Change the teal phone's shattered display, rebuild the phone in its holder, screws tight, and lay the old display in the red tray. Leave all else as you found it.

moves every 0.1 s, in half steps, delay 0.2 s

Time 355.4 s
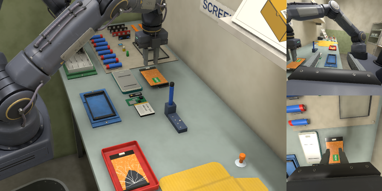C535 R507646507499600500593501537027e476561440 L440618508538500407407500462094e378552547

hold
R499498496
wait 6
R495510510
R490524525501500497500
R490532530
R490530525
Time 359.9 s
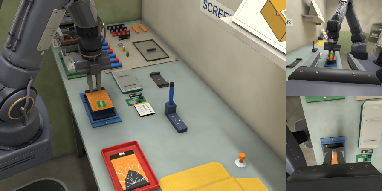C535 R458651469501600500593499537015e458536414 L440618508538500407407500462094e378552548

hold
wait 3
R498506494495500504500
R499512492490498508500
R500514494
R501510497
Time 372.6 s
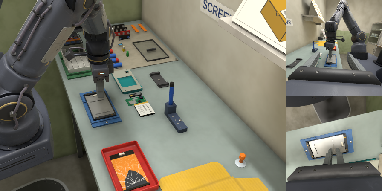C535 R466650464495600500487499599013e468542403 L440618508538500407407500462094e378552548

R551498521503586514528
R552500523505588513500
R552504525507586512508
R557508526510584509500
R559512527511578507500
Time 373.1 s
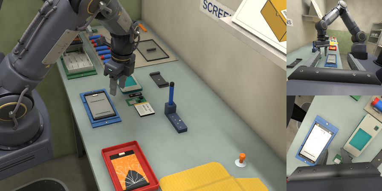C535 R481651470486598511564500577047e471545404 L440618508538500407407500462094e378552548

R549512522508560505500
R536510516506540504500
R520506507504520500500
hold
hold
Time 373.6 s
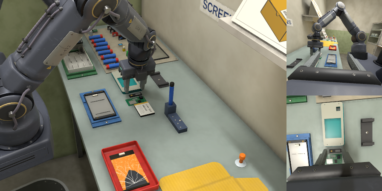C535 R493654476490597524593500537048e474547406 L440618508538500407407500462094e378552548

hold
hold
hold
R497498499
hold
R498498501
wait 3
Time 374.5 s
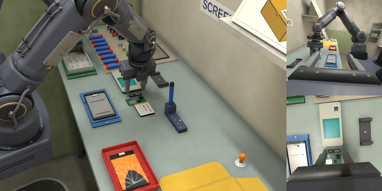C535 R493654476491597524593500537048e474547406 L440618507538500407407500462094e378552548

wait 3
R499510496
R499520496
R499520498
R497516499
R497508499
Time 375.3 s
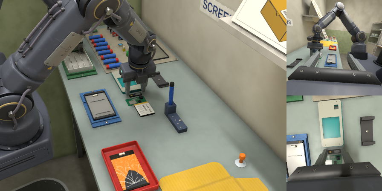C535 R493657476491597524593500537048e475548407 L440618507538500407407500462094e378552548

hold
R499498498500498500460
R499498498500498500460
R498498501500500500460
R498498501
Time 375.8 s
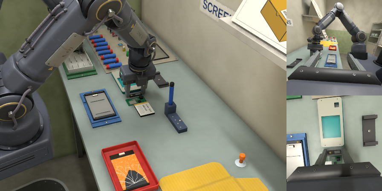C535 R493658475490597524593500538048e476549407 L440618507538500407407500462094e378552548

hold
R499500498500500500490
R499500498500500500490
R499500498500500500490
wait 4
R499490498
R497480497
R490470491
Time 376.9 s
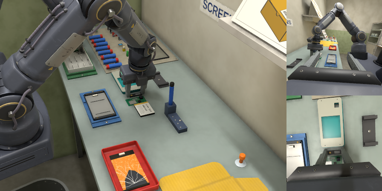C535 R493658476490597524593500537045e475549407 L440618508538500407407500462094e378552548

R481466477
R463474452
R446486431
R438494421
R436500421
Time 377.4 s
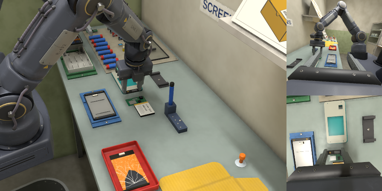C535 R487651468490597524593500537045e467542398 L440618508538500407407500462094e378552548

R439504423
R446504431
R455502444
R469500464
R485500482
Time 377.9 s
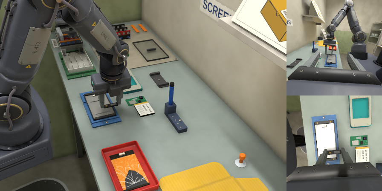C535 R471652448490597524593500537045e453535387 L440618507538500407407500462094e378552548

hold
R499500498
hold
hold
hold
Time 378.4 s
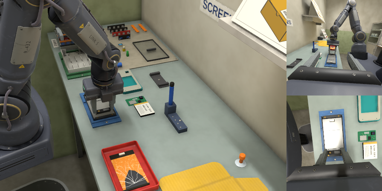C535 R468652445490597524593500537045e452535386 L440618507538500407407500462094e378552548

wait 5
R499506498
R499514498
R499516498
R497512499
R497506499
R499504498
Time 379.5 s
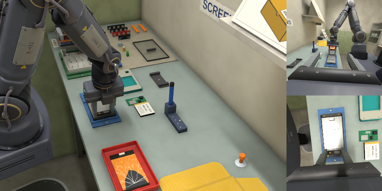C535 R468655444490597524593500537045e455536387 L440618507538500407407500462094e378552548

R499506498
R499508498
hold
hold
R497502499
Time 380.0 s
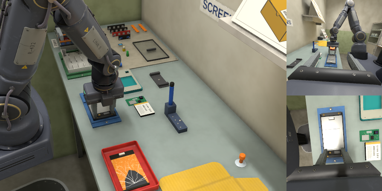C535 R468655444490597524593500537045e455536387 L440618507538500407407500462094e378552548

R497498499500500500510
R497496499500500500503
hold
hold
hold
hold
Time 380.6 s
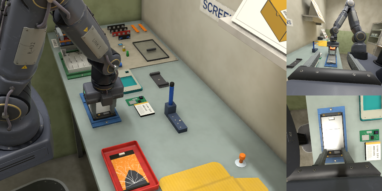C535 R468655444490597524593500537051e455536387 L440618507538500407407500462094e378552548

hold
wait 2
R499490498
R500482500
R509474507499500498500
R522472519495500498494
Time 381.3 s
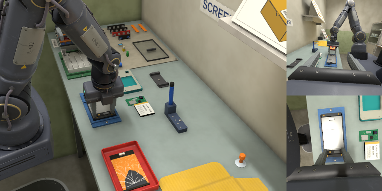C535 R468653444490597524593500537048e453535386 L440618507538500407407500462094e378552548

R544482537488500496500
R564494555483500494480
R575502564480500493500
R578504565480500493475
R572510560484500491500e557538571
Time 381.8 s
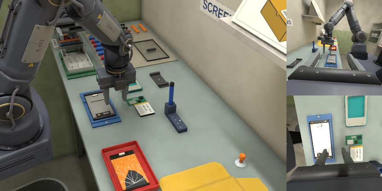C535 R482650456495599512593501537036e462538397 L440618508538500407407500462094e378552548

R563516553486500492500
R548516542490500495500
R531512527494500496500
R515506511
hold
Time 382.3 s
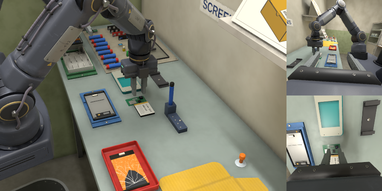C535 R498653469499600500593501537023e473547412 L440618508538500407407500462094e378552548

hold
hold
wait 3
R498510501
R498520501
R499520498
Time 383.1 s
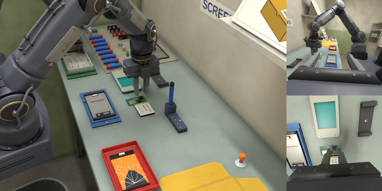C535 R498654470500600500593500537023e473547413 L440618508538500407407500462094e378552548

R499514498
R497508499
hold
hold
R499498498500500500477
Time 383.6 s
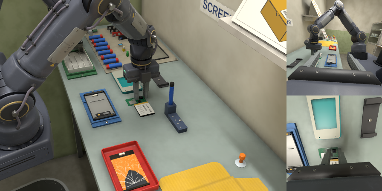C535 R498658470500600500593500537023e475549415 L440618508538500407407500462094e378552548

hold
hold
hold
hold
hold
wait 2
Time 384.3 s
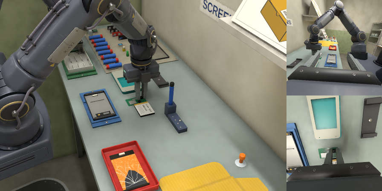C535 R498658470500600500593500537011e475549414 L440618508538500407407500462094e378552548

R500490500
R497480499
R482470498
R461466498
R426474498
R398486496
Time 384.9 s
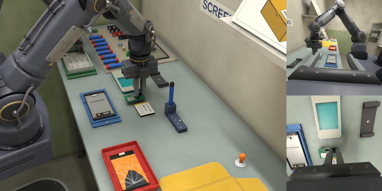C535 R494652470500600500593500537011e471545412 L440618507538500407407500462094e378552548

R389498495
R393504495
R418508497
R444508498
R471504498
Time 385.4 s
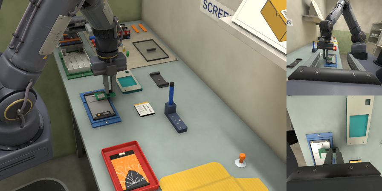C535 R468652469501600500593500537011e462538413 L440618508538500407407500462094e378552548

hold
hold
hold
hold
hold
hold
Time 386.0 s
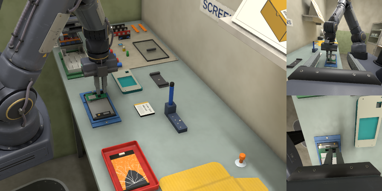C535 R464653469500600500593500537011e461538414 L440618508538500407407500462094e378552548

hold
R497504503
R495510508502500499500
R496510506
R498508501
R499504498
hold
R499500498
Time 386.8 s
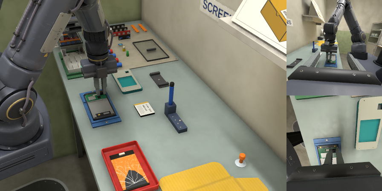C535 R464655470500600501593500537011e462539416 L440618508538500407407500462094e378552548

hold
hold
hold
R499500498500500500510
R499500498500500500507
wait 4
R499498496500500500519
R500494494
R503494490
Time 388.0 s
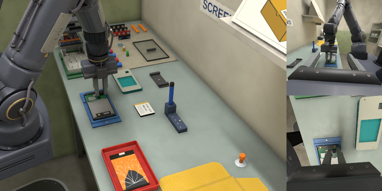C535 R464655470500600500593500537018e462539416 L440618508538500407407500462094e378552548

R505496485
R505498485
R501500491
R499504496
R499506498
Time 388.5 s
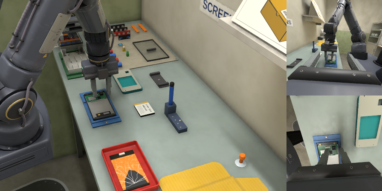C535 R465654468500600500593500537037e462538414 L440618508538500407407500462094e378552548

R499506498
R499506498
R499510498
R499512498
R499512498
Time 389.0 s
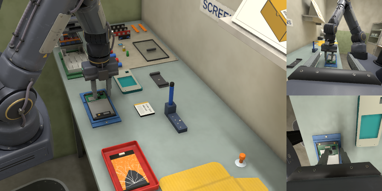C535 R465655468500600500593500537037e462539415 L440618507538500407407500462094e378552548

hold
hold
R499502498
R499496498
R499488498
R501480497
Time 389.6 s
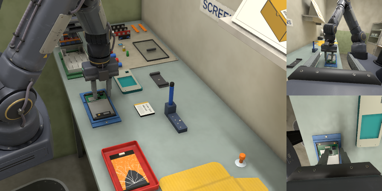C535 R465655468499600500593501537037e462539414 L440618508538500407407500462094e378552548

R511472494
R525470488500500500505
R554480478
R580494468500500500517
R594500460
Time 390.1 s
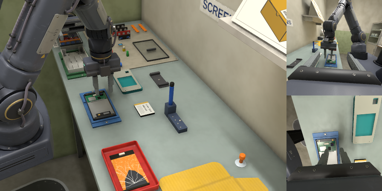C535 R469650466500600500593500537037e461537408 L440618508538500407407500462094e378552548

R594504460499500498521
R587510463
R577514467
R558514474
R538512481
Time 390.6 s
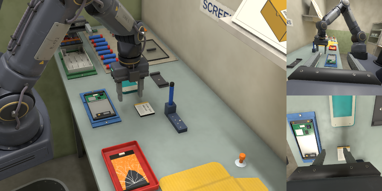C535 R494651456500600500593500537058e467542403 L440618508538500407407500462094e378552548

R518506491
hold
hold
hold
hold
hold
